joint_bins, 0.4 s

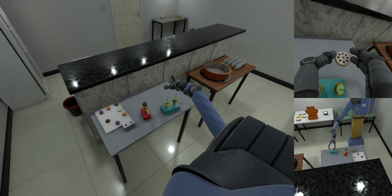R joints -5 37 27 97 -30 -44 124, 748 -824 239, 74 -37 -56, -29 -93 23, 39, tips 0 -31 177, 15 29 177, -15 33 178. Torso joints 933. Base. Head -38 42. Camera 119 -62 955, 58 -46 -67, -62 -78 0

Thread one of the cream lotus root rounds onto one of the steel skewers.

119 132 143 124 121 143 128 40 128 128 128 128 128 128 128 128 128 128 128 128 128 128 128
